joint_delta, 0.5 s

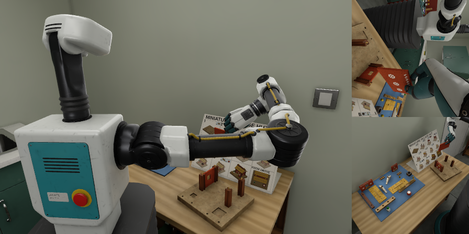R joints 20 88 90 145 -103 -137, 372 -417 292, 48 52 -71, -73 68 0, 0, tips 15 39 124, 16 55 125, 7 45 65, -10 43 57, -22 42 52. Torso joints 323. Base. Camera -475 -312 665, 94 12 -33, 11 -99 -5

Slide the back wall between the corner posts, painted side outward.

R466498494496511473501t501508498i501493498m500500500r500499501l501500501
